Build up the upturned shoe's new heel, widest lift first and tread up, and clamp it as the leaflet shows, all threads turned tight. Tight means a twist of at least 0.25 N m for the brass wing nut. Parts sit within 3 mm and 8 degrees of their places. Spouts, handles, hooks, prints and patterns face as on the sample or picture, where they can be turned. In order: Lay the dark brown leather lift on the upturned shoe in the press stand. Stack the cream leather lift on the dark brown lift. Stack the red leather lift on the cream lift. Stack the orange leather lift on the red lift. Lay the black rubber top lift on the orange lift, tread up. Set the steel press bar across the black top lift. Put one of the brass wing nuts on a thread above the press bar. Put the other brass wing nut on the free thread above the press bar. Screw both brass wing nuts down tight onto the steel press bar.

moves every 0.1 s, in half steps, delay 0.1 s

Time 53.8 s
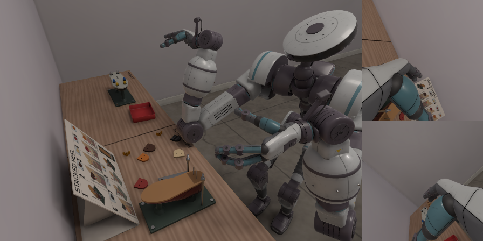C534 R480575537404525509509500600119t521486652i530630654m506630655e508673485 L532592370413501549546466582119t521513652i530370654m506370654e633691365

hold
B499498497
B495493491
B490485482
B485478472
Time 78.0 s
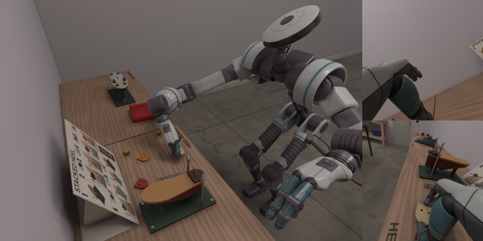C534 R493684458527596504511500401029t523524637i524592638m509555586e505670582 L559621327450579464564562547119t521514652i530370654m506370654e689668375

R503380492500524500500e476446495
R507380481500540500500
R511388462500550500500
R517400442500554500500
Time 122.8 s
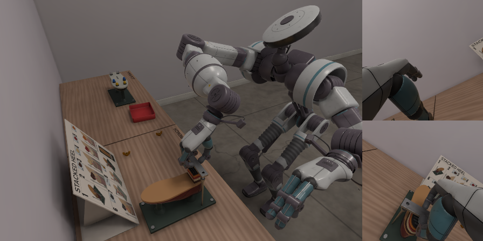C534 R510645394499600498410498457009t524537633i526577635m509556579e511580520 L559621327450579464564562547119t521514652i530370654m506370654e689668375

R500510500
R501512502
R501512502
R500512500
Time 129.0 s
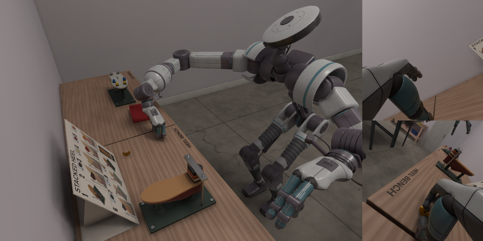C534 R465690496496600495551498414011t524535633i526580635m509554593e501626618 L559621328450579464563562547119t521514652i530370654m506370654e689668375

Ri500496501
Rt500502500i501495500
Rt500502500i501495500
Rt500498500i500499500
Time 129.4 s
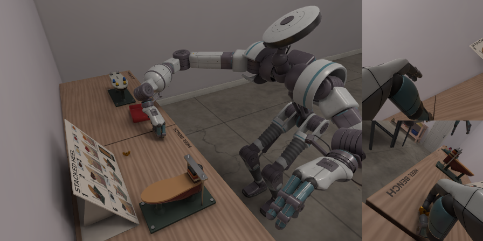C534 R465690496496600495551498414005t524540633i526576635m509554593e501626618 L559621327450579464563562547119t521514652i530370654m506370654e689668375

Rt500501499i500499499m500500499
Rt500504498i500497498m500499496
Rt501506497i501496498
Rt501505498m500500496
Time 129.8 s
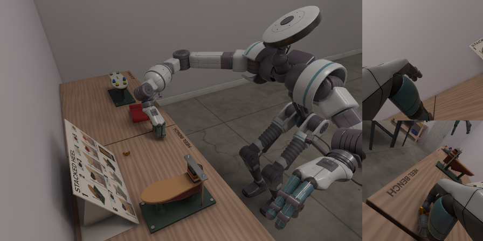C534 R465690496496600495551498414004t524540633i527574635m509554592e501626618 L559621327450579464564562547119t521514652i530370654m506370654e689668375

R500498500t501505498i501495498m500500496
R500478500m500500496
R504454494m500500496e499478498
R514434467500502500500m500500496e492466482
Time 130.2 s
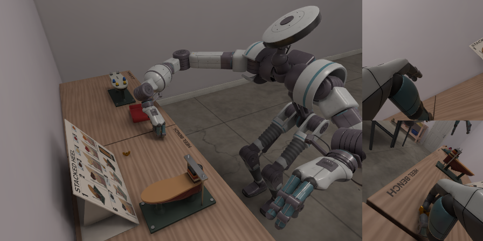C534 R465689496497600495551498414002t524541632i527573634m509554586e501626618 L559621327450579464564562547119t521514652i530370654m506370654e689668375

R526426440500508500500i501495499m500500496e485464467
R535434416502524499500e485464461
R539438406500540500500i501494498m500501497e487458462
R543442401500552500500e489452466
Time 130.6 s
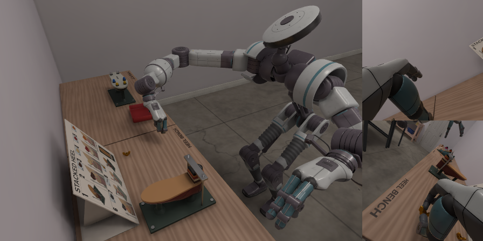C534 R470675486496600496544498410002t525541632i527573635m509554581e499619613 L559621327450579464564561547119t521514652i530370654m506370654e689668375

R544448403498558501500t500506498m500501498e489446461
R542452404498558501500e490438454
R540450405498558501500e492428438
R540454405498558501500e492432425
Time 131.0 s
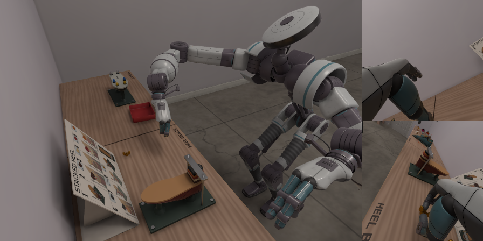C534 R478664466495600498507499400002t524541632i527572635m509555579e496607604 L559621327450579463563562547119t521514652i530370654m506370654e689668375

R540452405497558503500e494434415
R542456404499558503500e497440401
R541452400499560503500e503436385
R541454400499560503500e509438375
